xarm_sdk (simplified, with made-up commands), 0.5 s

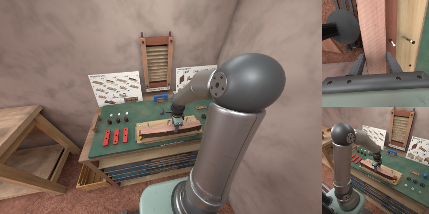R 407 -33 143, 0 0 -100, 100 -1 0, 50. Base. Camera 14 135 718, 71 -14 -69, -19 -98 0
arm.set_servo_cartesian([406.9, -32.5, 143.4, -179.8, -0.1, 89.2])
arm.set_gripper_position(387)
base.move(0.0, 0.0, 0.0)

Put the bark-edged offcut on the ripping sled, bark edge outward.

arm.set_servo_cartesian([407.3, -32.3, 133.1, -179.9, -0.1, 89.2])
arm.set_gripper_position(311)
